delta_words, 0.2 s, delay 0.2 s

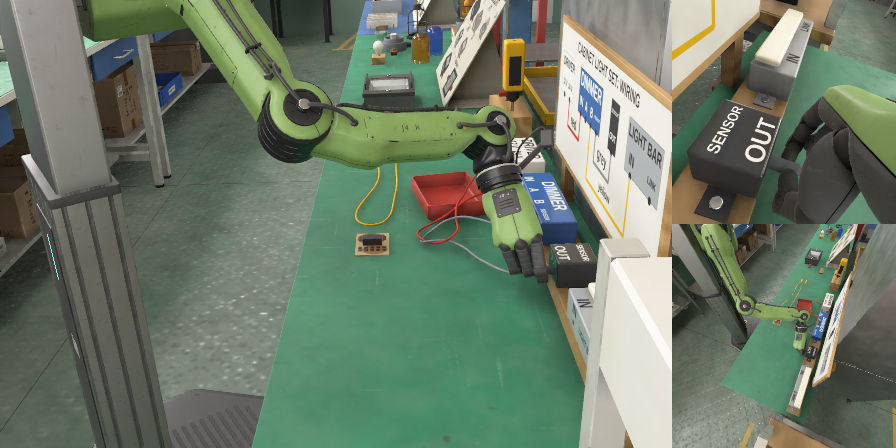R 260 524 910, 32 95 -4, -14 0 -99, 0, tips 15 37 104, 19 57 107, 6 45 63, -10 43 56. Base. Camera 553, -3 42 91, 100 6 0

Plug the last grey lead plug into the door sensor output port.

R up 3 tipaway 0 open 2t500497501i500502500m500500500r500500500 B500500499
